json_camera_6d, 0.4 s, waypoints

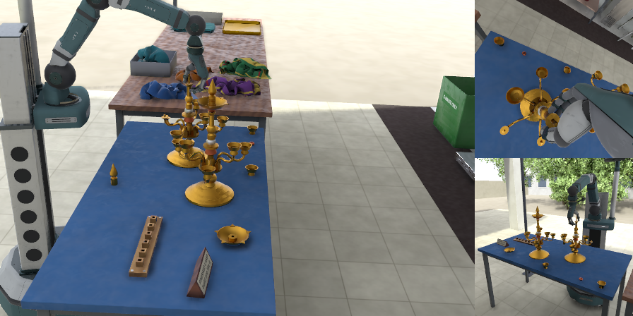R -187 -285 2041, -58 59 56, 69 72 -4, 29, tips 16 26 123, 22 68 124, 4 71 124. Base. Camera 931, 4 -91 -42
{"arm": {"position": [-0.187, -0.285, 2.041], "rotation": [0.431, -0.364, 0.826, 0.693, 0.719, -0.044], "gripper": 0.029, "thumb": [0.016, 0.026, 0.123], "index": [0.022, 0.068, 0.124], "middle": [0.004, 0.071, 0.124]}, "base": [0.000, 0.000, 0.000]}

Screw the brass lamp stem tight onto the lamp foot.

{"arm": {"position": [-0.188, -0.284, 2.042], "rotation": [-0.439, -0.398, 0.806, 0.691, 0.424, 0.585], "gripper": 0.029, "thumb": [0.016, 0.027, 0.122], "index": [0.022, 0.068, 0.124], "middle": [0.004, 0.072, 0.124]}, "base": [0.000, 0.000, 0.000]}
